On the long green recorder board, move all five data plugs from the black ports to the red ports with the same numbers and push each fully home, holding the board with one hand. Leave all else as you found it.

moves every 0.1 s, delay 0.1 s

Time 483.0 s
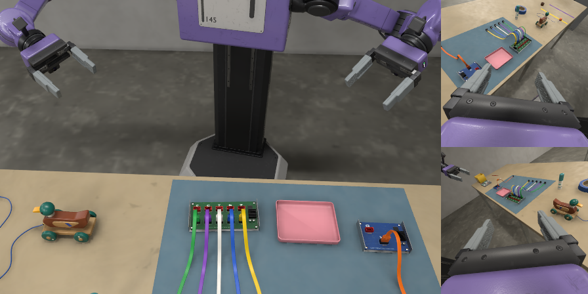C546 R418633425577533445438512422094e380615540 L582630409432555451443502582094e640642506

hold
R502500499501499501500 L499500499500501499500
R505501498503499503500 L497500498500502498500
R510502495505498506500 L494501496500504496500
R516503492508496509500 L491502493501506493500
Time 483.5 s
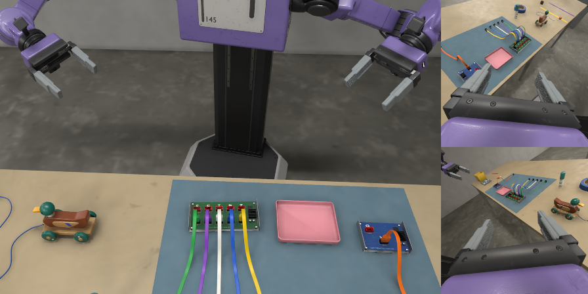C546 R419634425576537447439512422094e380613538 L581630409432556453445503583094e640640504

R522504489511495512500 L487502491501508491500
R527506487513495515500 L485503489501509490500
R530507485513496516500 L482504487501510489500
R533506484513496517500 L481505486501511489500
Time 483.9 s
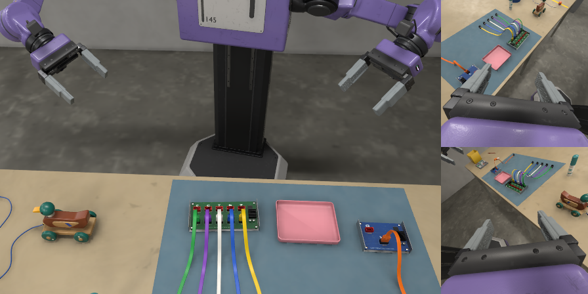C546 R428636420571557458442514420094e381601527 L575631405435565461455508589094e643631496

R535507482513497518500 L478505484501512490500
R537508480512499519500 L476506483501512491500
R541509478511502519500 L473508480500513492500
R544510475510504519500 L470511478501513494500
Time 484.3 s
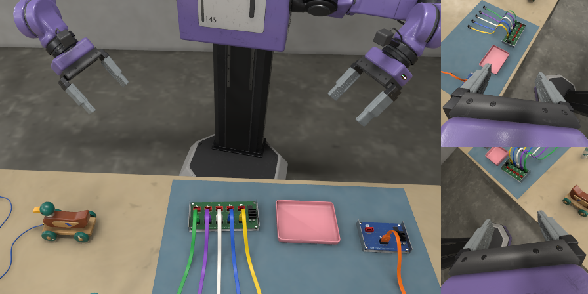C546 R442639413556577470440513421094e389585510 L567634398438573472471511595094e642616483

R548512473508506519500 L467513476501513496500
R550513471506508518460e555465451 L466515476501512499460
R551515470504511515460e559471454 L466517476501511501460
R551515469502514513460 L467518476502509503460
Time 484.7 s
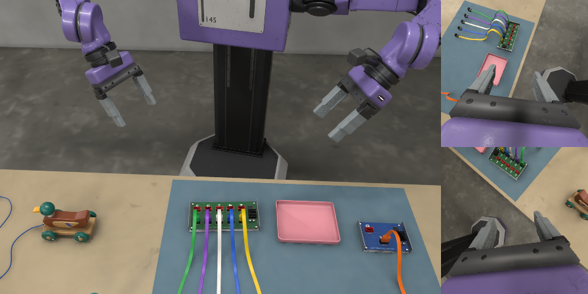C546 R460643403534590474431505428053e408572492 L555639389437576484487510599054e635602469

R551517469500516510463 L468520477502508505469
R551519469498518508500 L468523478502507507500
R550522470497520505500 L469526479502506508500
R548523471497521502500e562505473 L471528479503504509500
